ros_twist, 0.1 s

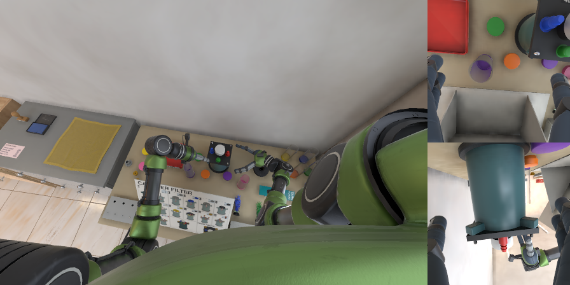R 406 -230 103, 33 91 -23, -94 34 0, 126, tips 0 -75 146, 12 74 146, -12 74 147. L 420 7 218, 20 -15 -97, -41 -91 5, 126, tips 0 75 146, 12 -74 147, -12 -74 146. Base. Head -14 63. Camera 93 -16 984, 44 -11 -89, -25 -97 0

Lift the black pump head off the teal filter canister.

right_twist: {linear: {x: 0.000, y: 0.000, z: 0.000}, angular: {x: 0.00, y: 0.00, z: 0.00}}
right_gripper: {position: 0.126}
right_thumb: {thumb_x: 0.000, thumb_y: 0.000, thumb_z: 0.000}
right_index: {index_x: 0.000, index_y: 0.000, index_z: 0.000}
right_middle: {middle_x: 0.000, middle_y: 0.000, middle_z: 0.000}
left_twist: {linear: {x: -0.032, y: -0.121, z: -0.001}, angular: {x: 0.05, y: 0.02, z: -0.03}}
left_gripper: {position: 0.126}
left_thumb: {thumb_x: 0.000, thumb_y: 0.000, thumb_z: 0.000}
left_index: {index_x: 0.000, index_y: 0.000, index_z: 0.000}
left_middle: {middle_x: 0.000, middle_y: 0.000, middle_z: 0.000}
cmd_vel: {linear: {x: 0.000, y: 0.000}, angular: {z: 0.00}}
head: {pan: 0.00, tilt: 0.00}
